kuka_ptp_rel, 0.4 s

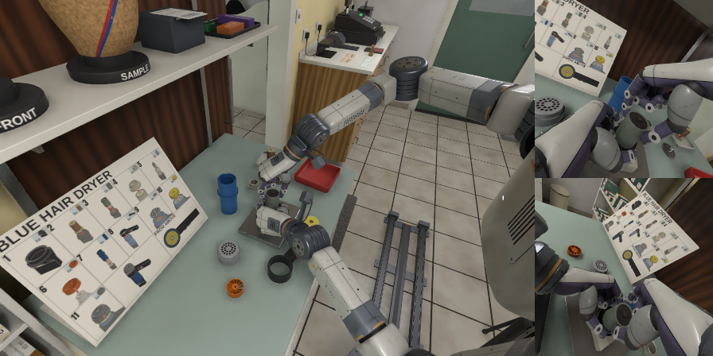R joints 85 38 -104 94 68 -39 27, 600 -95 120, 0 -1 -100, 76 65 -1, 21, tips 16 22 124, 15 71 125, 7 44 65, -10 41 57, -22 40 52. L joints 15 1 -34 88 0 -31 82, 599 -95 78, 31 -84 -44, -94 -34 0, 26, tips 15 -19 124, 15 -75 125, 7 -44 66, -10 -40 59, -21 -40 53. Torso joints 800. Base. Camera 364 458 688, 32 -70 -64, -90 -44 3

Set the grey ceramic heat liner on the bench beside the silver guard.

R: PTP_REL {A1 0.08, A2 -0.03, A3 0.05, A4 0.04, A5 0.05, A6 -0.11, A7 0.02}
R: GRIP(6.1)
R: SET_middle({middle_x 0.0, middle_y 0.8, middle_z -1.7})
R: SET_ring({ring_x -0.7, ring_y 2.4, ring_z -1.4})
R: SET_little({little_x -0.4, little_y 0.9, little_z -0.6})
L: PTP_REL {A1 -0.08, A2 0.17, A3 0.02, A4 0.03, A5 0.13, A6 0.14, A7 -0.03}
L: GRIP(11.3)
L: SET_middle({middle_x 0.0, middle_y -1.1, middle_z -3.2})
L: SET_ring({ring_x -0.8, ring_y -2.6, ring_z -2.1})
L: SET_little({little_x -0.6, little_y -1.0, little_z -1.7})
